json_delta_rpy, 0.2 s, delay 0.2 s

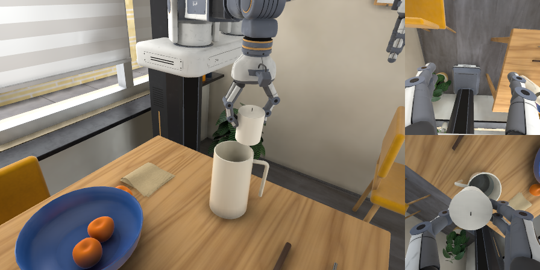R 432 -469 980, 1 1 -100, -72 -69 -1, 48, tips 0 -36 145, 12 33 146, -12 26 146. L 666 -80 1104, 0 0 -100, 0 -100 0, 126, tips 0 75 145, 12 -74 147, -12 -74 147. Camera 646 -978 1243, -48 72 -50, 82 57 3

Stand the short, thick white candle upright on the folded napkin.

{"right": {"position": {"x": -43.6, "y": -13.0, "z": -0.9}, "grip": 0.26}, "left": {"position": {"x": -0.3, "y": -0.2, "z": 0.2}}}
